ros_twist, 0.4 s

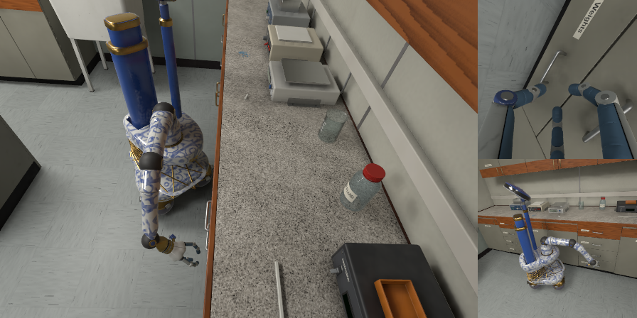R 605 -270 168, 53 47 -71, 49 52 71, 42, tips 0 -29 147, 25 15 147, -25 14 146. Camera 987 -502 1402, -42 51 -75, 71 70 8

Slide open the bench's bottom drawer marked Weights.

twist: {linear: {x: 0.000, y: 0.001, z: -0.075}, angular: {x: 0.00, y: 0.00, z: 0.00}}
gripper: {position: 0.042}
thumb: {thumb_x: 0.000, thumb_y: 0.000, thumb_z: 0.000}
index: {index_x: 0.000, index_y: 0.000, index_z: 0.000}
middle: {middle_x: 0.000, middle_y: 0.000, middle_z: 0.000}
